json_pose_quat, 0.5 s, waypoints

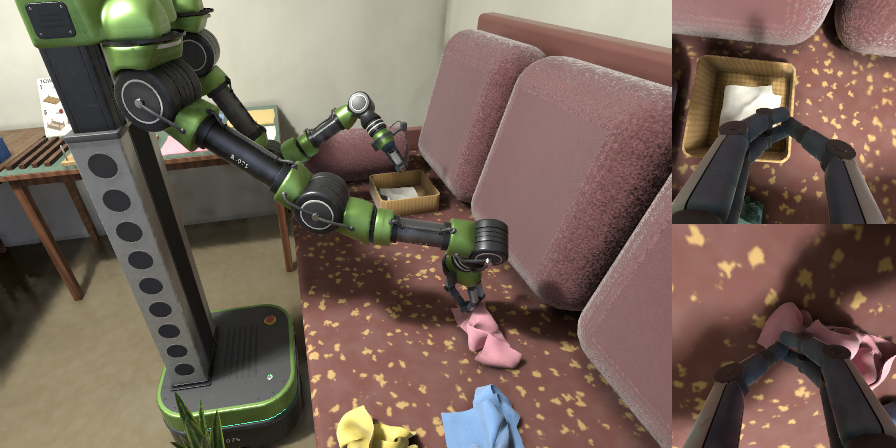R 692 -379 743, 19 1 -98, 57 -82 11, 0, tips 0 -4 144, 12 3 146, -12 4 146. L 670 123 881, 52 0 -85, 1 -100 0, 0, tips 0 6 144, 12 -3 146, -12 -2 146. Base. Camera 322 -1043 1454, 9 83 -55, 99 -14 -5
{"right": {"position": [0.692, -0.379, 0.743], "rotation": [0.027, 0.949, 0.301, 0.094], "gripper": 0.000, "thumb": [0.000, -0.004, 0.144], "index": [0.012, 0.003, 0.146], "middle": [-0.012, 0.004, 0.146]}, "left": {"position": [0.670, 0.123, 0.881], "rotation": [0.001, -0.963, -0.004, -0.271], "gripper": 0.000, "thumb": [0.000, 0.006, 0.144], "index": [0.012, -0.003, 0.146], "middle": [-0.012, -0.002, 0.146]}, "base": [0.000, 0.000, 0.000]}

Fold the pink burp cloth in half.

{"right": {"position": [0.690, -0.377, 0.740], "rotation": [0.022, 0.948, 0.291, 0.125], "gripper": 0.026, "thumb": [0.000, -0.023, 0.145], "index": [0.012, 0.021, 0.147], "middle": [-0.012, 0.021, 0.147]}, "left": {"thumb": [0.000, 0.007, 0.143], "index": [0.012, -0.002, 0.146]}}
